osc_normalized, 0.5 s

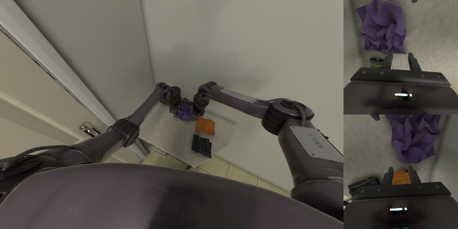R 555 -78 879, 13 3 -99, 96 -26 11, 42. L 578 44 873, 9 -7 -99, -96 27 -11, 42. Base. Head 9 57. Camera 127 10 1552, 53 8 -84, 15 -99 0

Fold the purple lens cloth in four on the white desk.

[0.035, 0.051, 0.003, -0.005, 0.034, -0.017, 0.24, 0.041, 0.073, 0.001, 0.019, 0.030, -0.006, 0.23, 0.000, 0.000, 0.000, 0.000, 0.000]
